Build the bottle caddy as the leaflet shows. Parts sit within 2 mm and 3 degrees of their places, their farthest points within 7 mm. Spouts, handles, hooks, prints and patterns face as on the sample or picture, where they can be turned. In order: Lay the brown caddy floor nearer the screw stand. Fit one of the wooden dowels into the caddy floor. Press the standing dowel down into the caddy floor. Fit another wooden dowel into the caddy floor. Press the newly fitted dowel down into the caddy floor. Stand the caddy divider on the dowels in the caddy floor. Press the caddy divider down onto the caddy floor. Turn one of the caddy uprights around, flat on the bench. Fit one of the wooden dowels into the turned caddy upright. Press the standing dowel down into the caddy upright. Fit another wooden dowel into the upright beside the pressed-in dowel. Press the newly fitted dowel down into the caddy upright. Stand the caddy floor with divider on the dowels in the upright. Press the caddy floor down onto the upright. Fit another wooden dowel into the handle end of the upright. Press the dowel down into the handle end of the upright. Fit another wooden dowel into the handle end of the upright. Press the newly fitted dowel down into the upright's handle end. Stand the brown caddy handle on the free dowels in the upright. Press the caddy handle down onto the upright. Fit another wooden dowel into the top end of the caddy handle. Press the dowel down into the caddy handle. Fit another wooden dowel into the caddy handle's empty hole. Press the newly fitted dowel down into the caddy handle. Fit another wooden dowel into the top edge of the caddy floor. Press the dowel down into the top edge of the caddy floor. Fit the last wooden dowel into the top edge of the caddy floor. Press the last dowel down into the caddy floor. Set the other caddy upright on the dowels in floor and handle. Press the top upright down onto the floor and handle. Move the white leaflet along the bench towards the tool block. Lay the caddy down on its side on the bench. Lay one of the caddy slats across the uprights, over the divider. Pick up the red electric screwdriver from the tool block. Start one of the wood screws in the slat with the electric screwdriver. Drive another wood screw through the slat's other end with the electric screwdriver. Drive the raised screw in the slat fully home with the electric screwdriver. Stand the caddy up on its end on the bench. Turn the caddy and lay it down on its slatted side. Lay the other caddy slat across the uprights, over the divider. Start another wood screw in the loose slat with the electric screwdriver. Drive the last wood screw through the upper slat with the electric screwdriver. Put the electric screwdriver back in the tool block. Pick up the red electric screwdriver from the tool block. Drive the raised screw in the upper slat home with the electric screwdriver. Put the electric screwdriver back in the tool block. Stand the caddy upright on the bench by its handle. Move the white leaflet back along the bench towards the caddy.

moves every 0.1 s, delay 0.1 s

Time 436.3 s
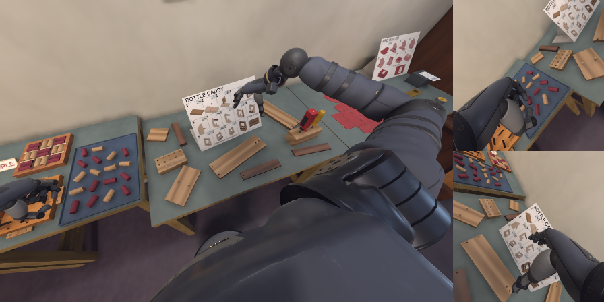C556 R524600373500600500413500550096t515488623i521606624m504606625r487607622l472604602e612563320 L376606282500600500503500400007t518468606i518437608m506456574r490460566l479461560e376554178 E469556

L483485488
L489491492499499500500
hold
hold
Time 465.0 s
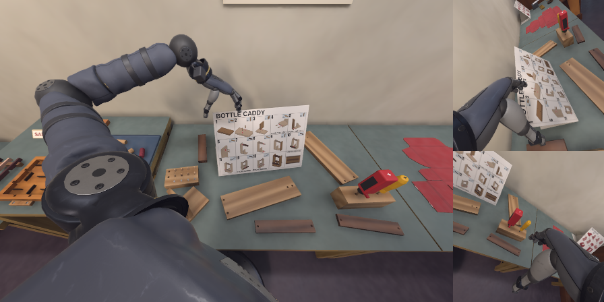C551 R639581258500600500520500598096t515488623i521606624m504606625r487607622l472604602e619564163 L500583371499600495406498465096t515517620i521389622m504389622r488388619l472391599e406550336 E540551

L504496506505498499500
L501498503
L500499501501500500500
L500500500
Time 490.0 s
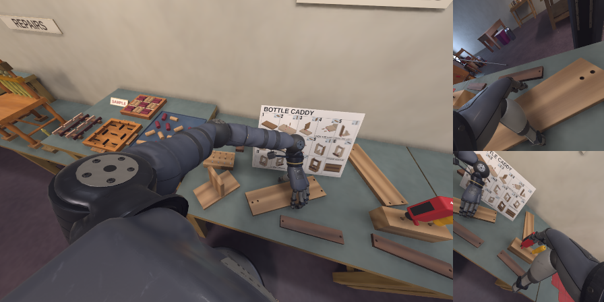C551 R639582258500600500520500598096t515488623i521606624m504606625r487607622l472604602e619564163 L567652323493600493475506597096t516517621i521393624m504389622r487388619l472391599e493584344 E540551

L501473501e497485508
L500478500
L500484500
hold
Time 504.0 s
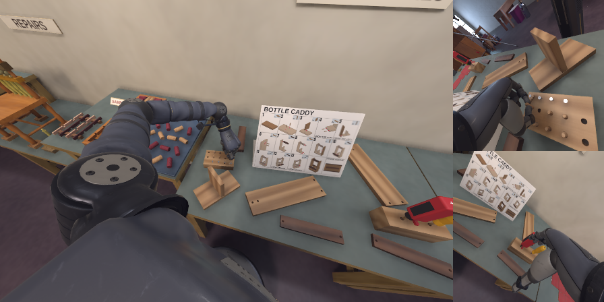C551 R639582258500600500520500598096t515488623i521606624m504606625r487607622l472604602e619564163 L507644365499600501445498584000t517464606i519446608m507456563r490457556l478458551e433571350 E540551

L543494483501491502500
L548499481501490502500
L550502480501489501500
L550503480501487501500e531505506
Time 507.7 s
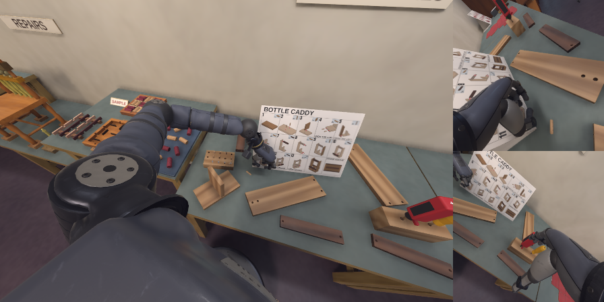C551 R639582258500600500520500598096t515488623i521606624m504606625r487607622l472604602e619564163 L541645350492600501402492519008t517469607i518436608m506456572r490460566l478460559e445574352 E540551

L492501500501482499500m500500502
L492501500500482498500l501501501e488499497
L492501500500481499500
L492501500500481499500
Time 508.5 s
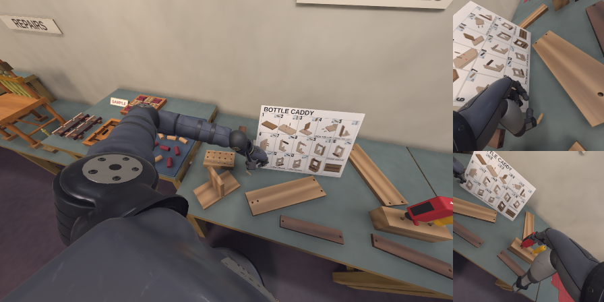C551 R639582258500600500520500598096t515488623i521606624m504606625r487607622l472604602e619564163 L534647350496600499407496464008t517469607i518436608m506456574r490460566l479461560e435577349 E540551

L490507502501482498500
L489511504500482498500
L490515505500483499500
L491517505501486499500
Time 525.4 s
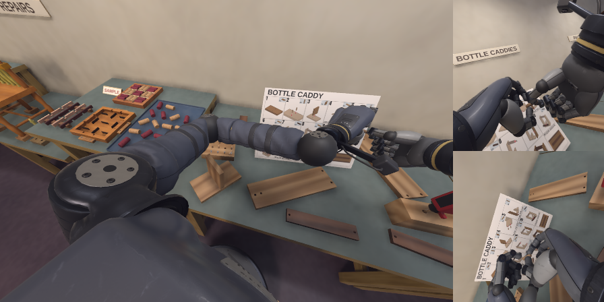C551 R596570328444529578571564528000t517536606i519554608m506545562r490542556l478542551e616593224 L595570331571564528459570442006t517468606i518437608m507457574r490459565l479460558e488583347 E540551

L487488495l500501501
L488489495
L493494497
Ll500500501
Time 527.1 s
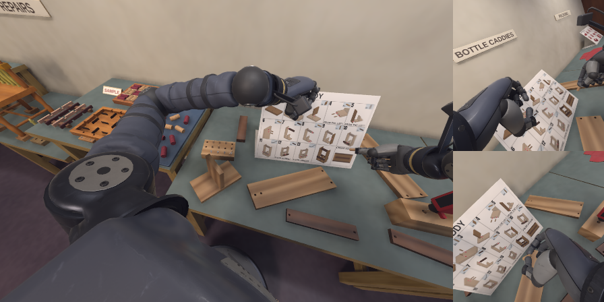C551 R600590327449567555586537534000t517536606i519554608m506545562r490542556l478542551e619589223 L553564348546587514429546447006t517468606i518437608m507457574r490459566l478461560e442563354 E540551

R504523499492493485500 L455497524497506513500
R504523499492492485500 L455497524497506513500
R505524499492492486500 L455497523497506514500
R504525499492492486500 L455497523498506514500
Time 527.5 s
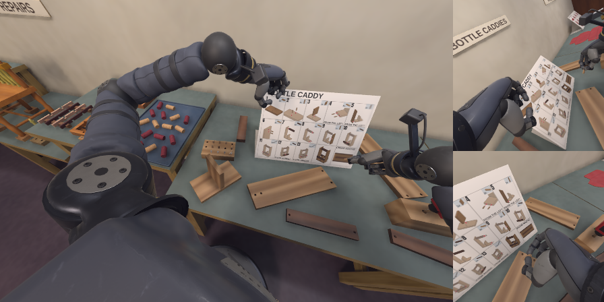C551 R603601326460582541589523541000t517536606i519554608m506545562r490542556l478542551e619587224 L533563358530595508417530452006t517468606i518437608m507457574r490459566l478461560e424556348 E540551

R504526499492492485500e501496503 L455498523498506513500
R505525499492492485500 L455498523497506513500
R505525499492492486500t501504499i501495497r500501500 L456498523497506513500
R505526499492491486500 L461498521498505512500
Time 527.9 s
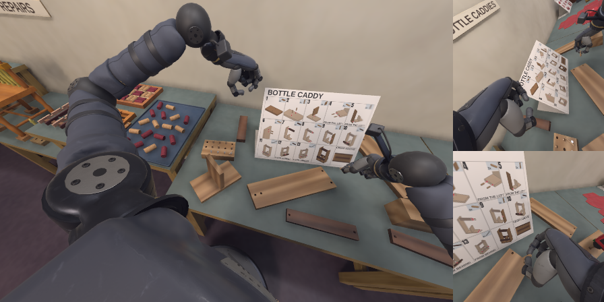C551 R605613325475593526586509550000t518536606i519554608m506545562r490542556l478542551e619586225 L513563368512599502410512459006t517468606i518437608m507457574r490459566l478461560e415552343 E540551

R505527499492491486500 L467499517499504510500
R505526499492492486500 L476499512499503508500
R503525499492492486500 L485499507499502505500
R503523499493493487500 L494500503
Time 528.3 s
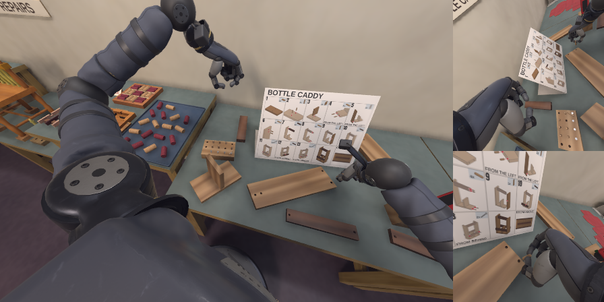C551 R608624324493599512580498560000t518536607i519554607m506545562r490543556l478542551e618587227 L501562373501600500407501463006t517468606i518437608m507457574r490459566l478461560e413551341 E540551

R502520500494494489500 L498500501500500501500
R501514500496496492500 L500500500
R500509500497497495500e500498503
hold
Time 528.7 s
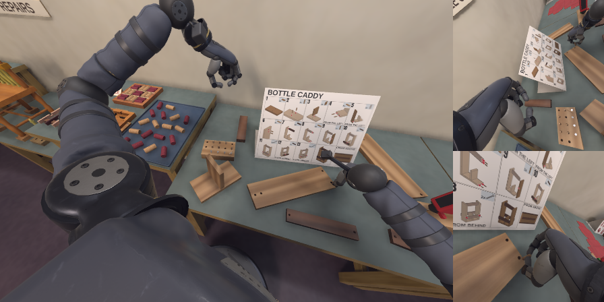C551 R609631324505600505575493566000t518536607i519554607m506545562r490543556l478542551e617588229 L501562373500600500407500463006t517468606i518437608m507457574r490459566l478461560e413551341 E540551

R500501500500500499500
hold
hold
hold
R499500502
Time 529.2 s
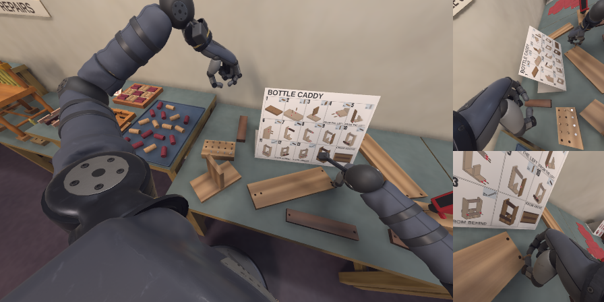C551 R609631324506600505575492566000t518536607i519554607m506545562r490543556l478542551e617588229 L501562373500600500407500463006t517468606i518437608m507457574r490459566l478461560e413551341 E540551

R499500505
R499501505
R500502503
R500502501
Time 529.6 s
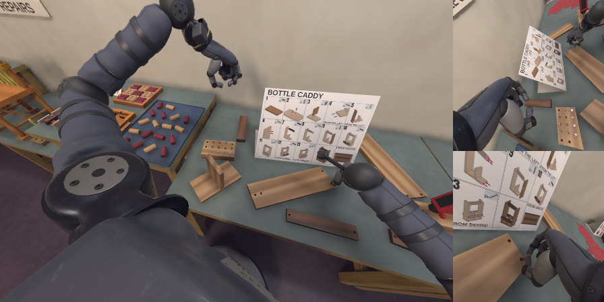C551 R609632326506600505575492566000t518536607i519554607m506545562r490543556l478542551e617588231 L501562373500600500407500463006t517468606i518437608m507457574r490459566l478461560e413551341 E540551

R500501500
hold
hold
R500502499
R500504499
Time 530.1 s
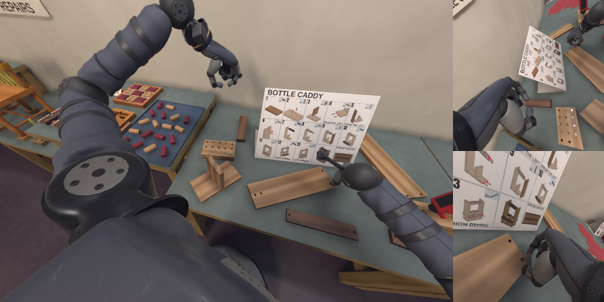C551 R608632326506600505575492566000t518536607i519554607m506545562r490543556l478542551e616588231 L501562373500600500407500463006t517468606i518437608m507457574r490459566l478461560e413551341 E540551

R500504500
R500504500
R500504500
R500504500
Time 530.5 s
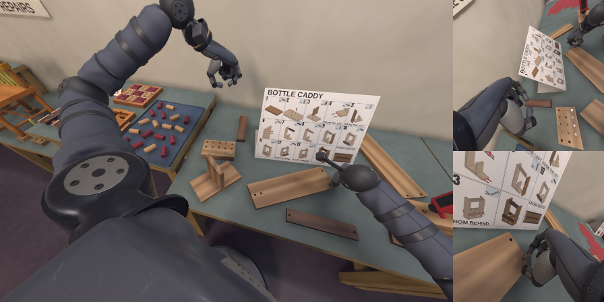C551 R609634326506600505575492566000t518536607i519554607m506545562r490543556l478542551e616589230 L501562373500600500407500463006t517468606i518437608m507457574r490459566l478461560e413551341 E540551

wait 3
Rt500502499i500498499
Rt500501500i500499500
Rt500498500i500502500
Rt500497501i500503500
Rt500495501i499504500
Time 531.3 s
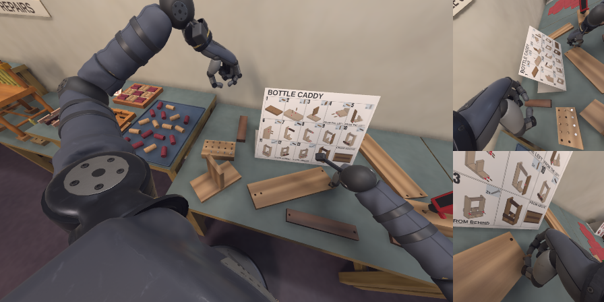C551 R609634326506600505575492566002t518534607i519556607m506545562r490543556l478542551e616589231 L501562373500600500407500463006t517468606i518437608m507457574r490459566l478461560e413551341 E540551

Rt500495500i499506500m500499503r500499502l500499501
Rt500499499i499505500m500499506r500498504l500498504
Rr500499503l500499503
R500497500m500500506r500499506l501499505
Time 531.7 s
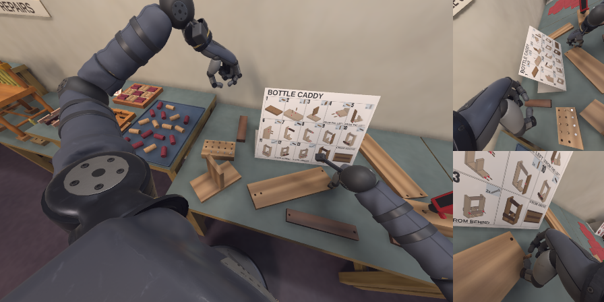C551 R608635326506600505575492566007t518531606i518562607m506544567r490541559l478540554e616589230 L501562373500600500407500463006t517468606i518437608m507457574r490459566l478461560e413551341 E540551

R500493500m500500506l501499504
R501489500m500500502r500499505l501499504
R502487502499500501500m500500502r500500502l500500502
R505489504497500503500m500500502r500500502
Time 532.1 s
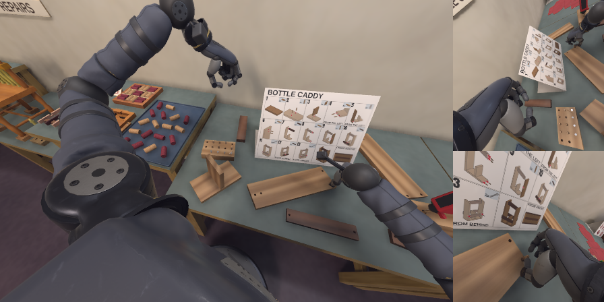C551 R609631326505600505575493566007t518532606i518562607m506544572r490540565l479539559e616588231 L501562373500600500407500463006t517468606i518437608m507457574r490459566l478461560e413551341 E540551

R507494507496499504500l500500501
R505500506496499504500
R503505503
R501509500
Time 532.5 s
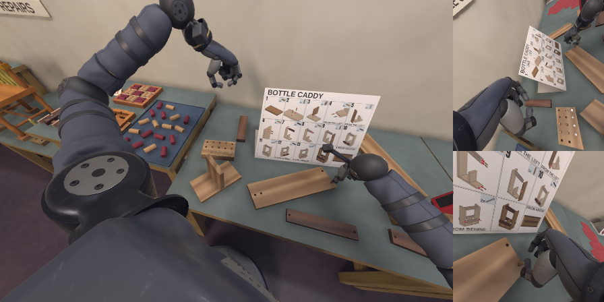C551 R611630328500600500575500566007t518532606i518562607m507544574r490541566l479539560e616586234 L501562373500600500407500463006t517468606i518437608m507457574r490459566l478461560e413551341 E540551

R500511499
R500511500
R500514500t500499501
R501515500e499503499
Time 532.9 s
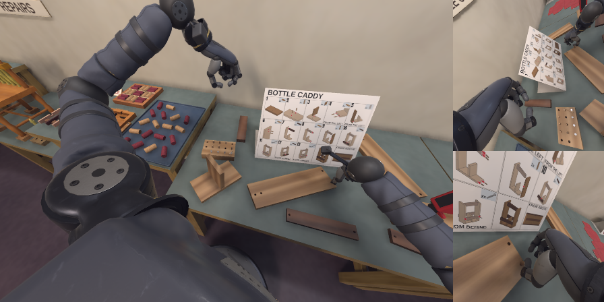C551 R611633328500600500575500567006t517533604i518562607m507544574r490541566l479539560e616588234 L501562373500600500407500463006t517468606i518437608m507457574r490459566l478461560e413551342 E540551

R501515500t500498503e499502499
R502514499
R501514499t501497504
R502514499
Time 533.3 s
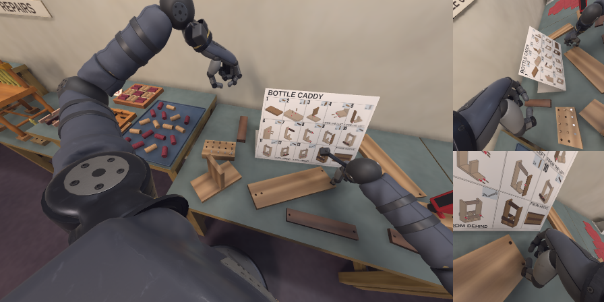C550 R611634329500600501575499567005t516533603i518562607m507544574r490541566l479539560e616588234 L501562373500600500407500463006t517468606i518437608m507457574r490459566l478461560e413551342 E540551

Rt502495506
Rt502495507
hold
Rt502494507
R501513499t502494507 L503504502
R501510499t503493508 L503509502
R501505499 L504518501500501500500
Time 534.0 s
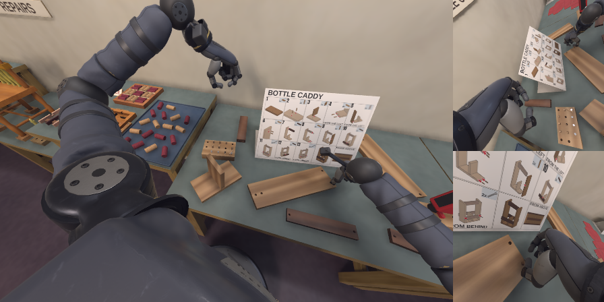C550 R611634329500600501575500567006t517533604i518562607m507544574r490541566l479539560e616588234 L501563373500600500407500463006t517468606i518437608m507457574r490459566l478461560e413552341 E540551

R500498498t502493507 L505528499500502500500
R500489496500499500500 L505538497
R502478492500497500500 L505546495500502500500
R506468486500495499500t499501498 L505550494500502500500
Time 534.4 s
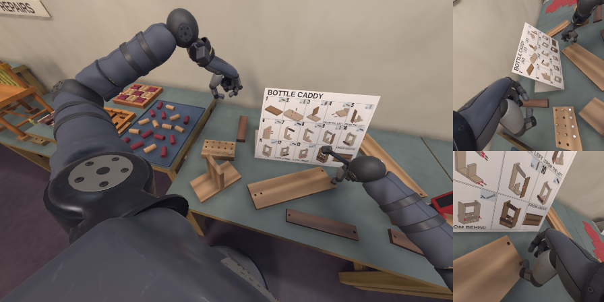C551 R611630327500600500574500567012t519527611i518562607m507544574r490541566l479539560e617585232 L502576372500600500406500465006t517468606i518437608m507457574r490459566l478461560e408552337 E540551

R508465478500493500500t499504495 L506551494500502500500
R512467470500492500500t499505495e519481468 L506551495500502500500
R515468465500491500500t499503497 L506551495500503500500
R515469462500491500500 L507551494
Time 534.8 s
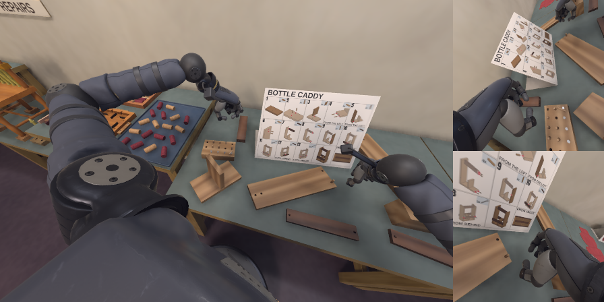C551 R615616317501600500567499575008t518530607i518562607m507544574r490541566l479539560e625578219 L505598370499600500405499468006t517468606i518437608m507457574r490459566l478461560e407555337 E540551

R515469461500491500500 L506551494501502499500e504507503
R515469461499491501500 L505548494501502499500e505508503
R514468462499491501500 L504541495500502500500e505508504
R514467464500491500500 L503533496
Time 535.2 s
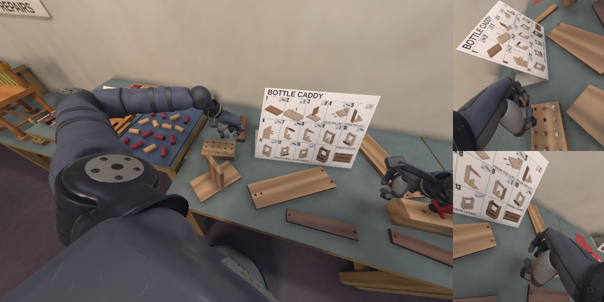C551 R622602300500600500556500583007t518531606i518562607m507544574r490541566l479539560e629570201 L507619367500600500404500472006t517468606i518437608m507457574r490459566l478461560e410559338 E540551

R514467464500490500500 L502521499500501500500
R515467464500490500500 L501512499
R515467464500491501500
R514467464500491501500
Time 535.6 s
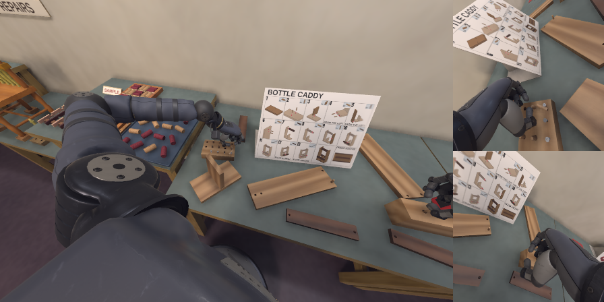C551 R628588285501600501544499590007t518531606i518562607m507544574r490541566l479539560e628561184 L508627367500600500404500473006t517468606i518437608m507457574r490459566l478461560e411560339 E540551

R514467464499491500500
R514466464499490500500
R514467465500490500500
R513469467500491500500
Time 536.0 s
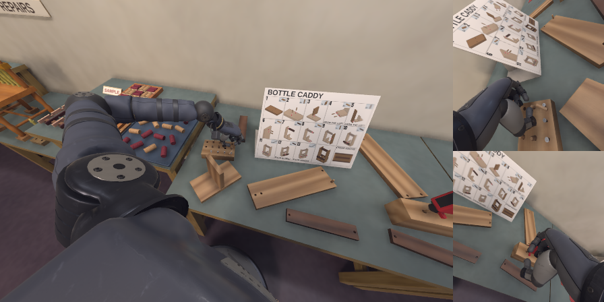C551 R634574269500600500530500595007t518531606i518562607m507544574r490541566l479539560e624555170 L508627367500600500404500473006t517468606i518437608m507457574r490459566l478461560e411560339 E540551

R512473470500493500500
R509480477499494501500
R506486486499496501500
R503493493
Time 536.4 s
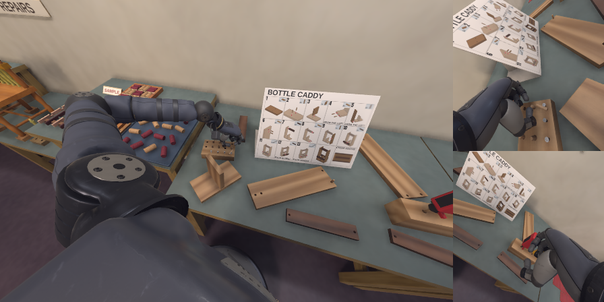C551 R638563258500600500520500598007t518531606i518562607m507544574r490541566l479539560e622552165 L508627367500600500404500473006t517468606i518437608m507457574r490459566l478461560e411560339 E540551

R502498497500499500500
R500500499
hold
hold
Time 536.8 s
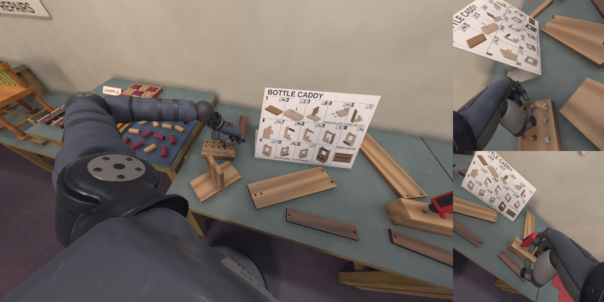C551 R639562257500600500519500598007t518531606i518562607m507544574r490541566l479539560e622552165 L508627367500600500404500473006t517468606i518437608m507457574r490459566l478461560e411560339 E540551

L500503501
L500505502501500499500
L500508501
L500510501
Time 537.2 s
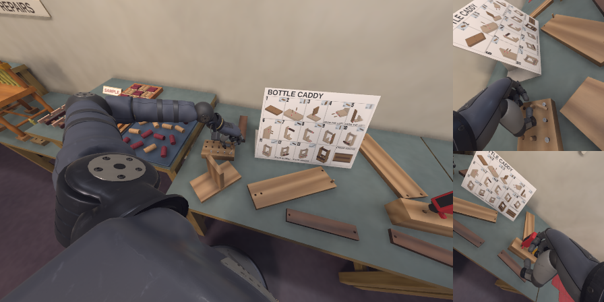C551 R639562257500600500519500598007t518531606i518562607m507544574r490541566l479539560e622552165 L508629367500600501404501473006t517468606i518437608m507457574r490459566l478461560e411561339 E540551

L501510501
L501509500
L500507500
L500505500
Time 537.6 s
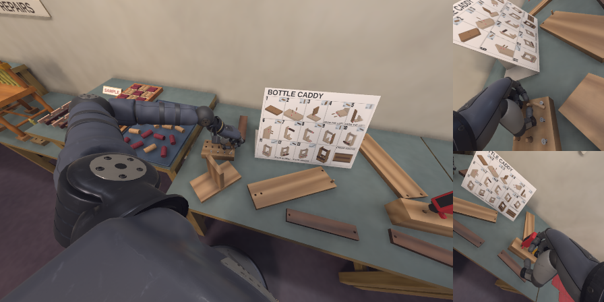C551 R639562257500600500519500598007t518531606i518562607m507544574r490541566l479539560e622552165 L508633368500600501404501473006t517468606i518437608m507457574r490459566l478461560e412562339 E540551

hold
hold
Lt500496500i500503500
Lt500495500i500504500
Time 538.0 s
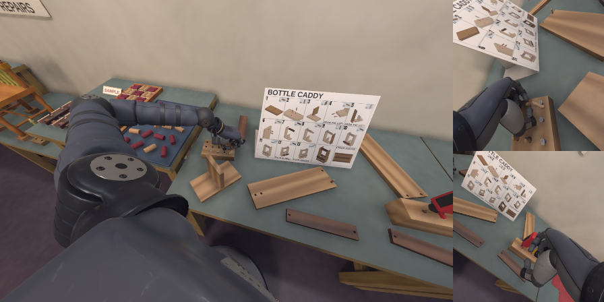C551 R639562257500600500519500598007t518531606i518562607m507544574r490541566l479539560e622552165 L508634368501600501404501473005t517468606i518438607m507457574r490459566l478461560e412562340 E540551

hold
Li500504501
Lt500504500i500504501
Lt500504500i500504501
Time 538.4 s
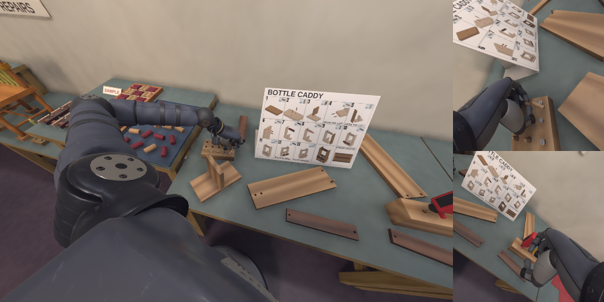C551 R639562257500600500519500598007t518531606i518562607m507544574r490541566l479539560e622552165 L509633368501600501404501473000t517465606i518443608m507457574r490459566l478461560e412562340 E540551

Li500505500
Li500505500
Lt500498499i500502499m500500499r500500499l501500499
Lt501495498i501503498m500500497r500500497l501500497
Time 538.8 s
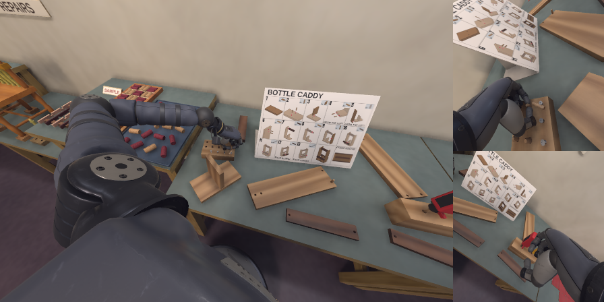C551 R639562257500600500519500598007t518531606i518562607m507544574r490541566l479539560e622552165 L509633368501600501404501473001t517468606i519447608m507457574r490459566l479461560e412562340 E540551

Lt501494498
Li501504498m500500497r500500497l501500497
Lm500500497r500500497l501500498
Lm500500497l500500498
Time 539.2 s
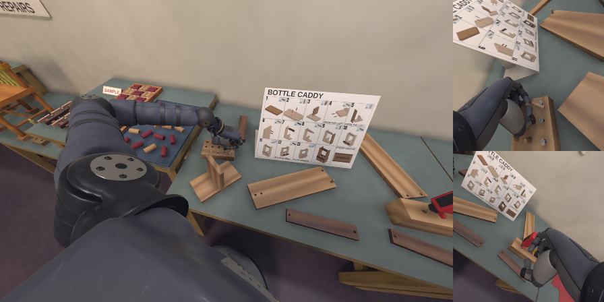C551 R639562257500600500519500598007t518531606i518562607m507544574r490541566l479539560e622552165 L508633368501600501404501473000t518465606i519447607m507457570r490460562l479461556e412562340 E540551

Lm500500497r500500497l500500498
Lm500500497l500500498
Lm500500497r500500497l500499498
L499500500
